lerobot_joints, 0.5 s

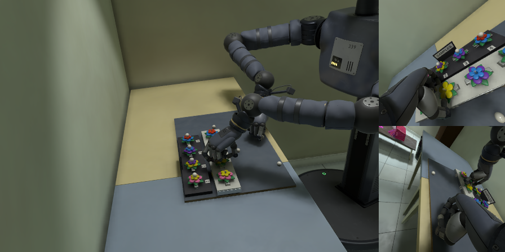R joints 82 39 -104 121 -136 53 -123, 451 -40 13, 0 0 -100, 75 66 0, 3, tips 18 33 106, 19 58 108, 6 44 71, -10 40 63, -21 39 56. L joints 77 21 -84 77 50 -62 49, 670 45 43, 0 0 -100, -97 22 0, 24, tips 17 -19 106, 16 -74 108, 7 -43 74, -10 -40 65, -22 -40 58. Torso joints 562. Camera 1059 810 667, -31 -82 -49, -91 40 -9
{"right_j1.pos": 82.0, "right_j2.pos": 39.3, "right_j3.pos": -103.5, "right_j4.pos": 121.4, "right_j5.pos": -136.3, "right_j6.pos": 53.1, "right_j7.pos": -123.1, "right_grip.pos": 3, "right_thumb_x.pos": 17.8, "right_thumb_y.pos": 33.1, "right_thumb_z.pos": 106.3, "right_index_x.pos": 18.9, "right_index_y.pos": 57.9, "right_index_z.pos": 108.2, "right_middle_x.pos": 6.4, "right_middle_y.pos": 43.6, "right_middle_z.pos": 70.9, "right_ring_x.pos": -9.7, "right_ring_y.pos": 40.3, "right_ring_z.pos": 62.6, "right_little_x.pos": -20.8, "right_little_y.pos": 39.3, "right_little_z.pos": 56.4, "left_j1.pos": 76.7, "left_j2.pos": 21.1, "left_j3.pos": -83.9, "left_j4.pos": 76.5, "left_j5.pos": 50.3, "left_j6.pos": -61.9, "left_j7.pos": 49.3, "left_grip.pos": 25, "left_thumb_x.pos": 16.7, "left_thumb_y.pos": -19.4, "left_thumb_z.pos": 106.2, "left_index_x.pos": 16.3, "left_index_y.pos": -74.1, "left_index_z.pos": 107.9, "left_middle_x.pos": 6.5, "left_middle_y.pos": -43.3, "left_middle_z.pos": 73.7, "left_ring_x.pos": -9.7, "left_ring_y.pos": -40.1, "left_ring_z.pos": 64.7, "left_little_x.pos": -21.5, "left_little_y.pos": -39.8, "left_little_z.pos": 57.8, "t1.pos": 561.5}

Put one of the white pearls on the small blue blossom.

{"right_j1.pos": 85.3, "right_j2.pos": 36.0, "right_j3.pos": -101.4, "right_j4.pos": 112.3, "right_j5.pos": -131.0, "right_j6.pos": 55.3, "right_j7.pos": -120.3, "right_grip.pos": 0, "right_thumb_x.pos": 18.2, "right_thumb_y.pos": 36.0, "right_thumb_z.pos": 105.3, "right_index_x.pos": 18.9, "right_index_y.pos": 53.9, "right_index_z.pos": 106.2, "right_middle_x.pos": 6.4, "right_middle_y.pos": 43.6, "right_middle_z.pos": 66.7, "right_ring_x.pos": -9.7, "right_ring_y.pos": 41.4, "right_ring_z.pos": 59.5, "right_little_x.pos": -20.8, "right_little_y.pos": 40.8, "right_little_z.pos": 53.4, "left_j1.pos": 77.7, "left_j2.pos": 32.1, "left_j3.pos": -84.0, "left_j4.pos": 91.8, "left_j5.pos": 56.6, "left_j6.pos": -60.2, "left_j7.pos": 40.7, "left_grip.pos": 25, "left_thumb_x.pos": 15.8, "left_thumb_y.pos": -19.8, "left_thumb_z.pos": 106.7, "left_index_x.pos": 16.0, "left_index_y.pos": -74.1, "left_index_z.pos": 107.8, "left_middle_x.pos": 6.5, "left_middle_y.pos": -43.3, "left_middle_z.pos": 74.2, "left_ring_x.pos": -9.7, "left_ring_y.pos": -39.9, "left_ring_z.pos": 65.8, "left_little_x.pos": -21.5, "left_little_y.pos": -38.8, "left_little_z.pos": 59.7, "t1.pos": 562.2}
